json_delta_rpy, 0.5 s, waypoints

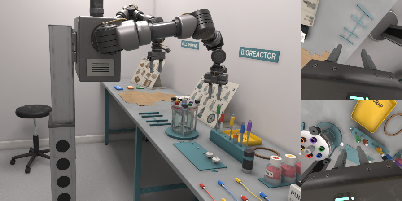R 624 -139 238, 0 0 -100, 71 -70 0, 33. L 455 306 308, 0 0 -100, -92 -39 0, 60. Base. Camera -116 -1385 552, 30 92 -24, 95 -30 5

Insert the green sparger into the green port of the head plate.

{"right": {"position": {"x": 24.9, "y": -9.5, "z": -4.6}, "rotation": {"roll": -0.1, "pitch": -0.3, "yaw": 0.0}}, "left": {"position": {"x": 0.1, "y": 0.0, "z": -0.1}}, "base": {"forward": 0.1, "left": 0.0, "turn_left": 0.0}}
